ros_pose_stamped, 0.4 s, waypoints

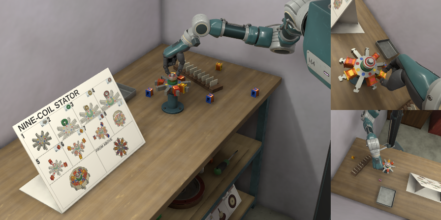R 369 -536 925, 2 4 -100, 94 -35 0, 10, tips 15 29 124, 16 62 126, 7 45 62, -11 43 56, -22 42 51. Base. Camera 895 1049 1858, -25 -80 -55, -95 30 -1
pose: {position: {x: 0.3693, y: -0.5356, z: 0.9248}, orientation: {x: -0.821, y: -0.571, z: -0.018, w: 0.012}}
gripper: {position: 0.0097}
thumb: {thumb_x: 0.0154, thumb_y: 0.0289, thumb_z: 0.1241}
index: {index_x: 0.0155, index_y: 0.0621, index_z: 0.1257}
middle: {middle_x: 0.0066, middle_y: 0.0451, middle_z: 0.0624}
ring: {ring_x: -0.0106, ring_y: 0.0429, ring_z: 0.0558}
little: {little_x: -0.0220, little_y: 0.0416, little_z: 0.0510}
base: {forward: 0.0000, left: 0.0000, turn_left: 0.000}

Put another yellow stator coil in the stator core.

pose: {position: {x: 0.3725, y: -0.5264, z: 0.9246}, orientation: {x: -0.821, y: -0.571, z: -0.018, w: 0.013}}
gripper: {position: 0.0000}
thumb: {thumb_x: 0.0171, thumb_y: 0.0438, thumb_z: 0.1201}
index: {index_x: 0.0176, index_y: 0.0481, index_z: 0.1210}
middle: {middle_x: 0.0066, middle_y: 0.0451, middle_z: 0.0632}
ring: {ring_x: -0.0103, ring_y: 0.0428, ring_z: 0.0558}
little: {little_x: -0.0216, little_y: 0.0415, little_z: 0.0511}
